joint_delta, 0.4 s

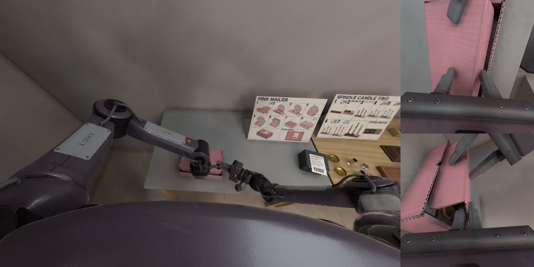R joints 39 48 -116 84 42 23 -18, 400 -86 117, 48 85 -22, 37 4 93, 6. L joints 74 11 -120 101 -59 -43 86, 380 12 121, 36 0 -93, -93 3 -36, 48. Torso joints 937. Base. Camera 126 2 816, 55 3 -83, 5 -100 0

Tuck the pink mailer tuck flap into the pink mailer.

R499499498499500504497514 L498501499494507504495499 B500500500
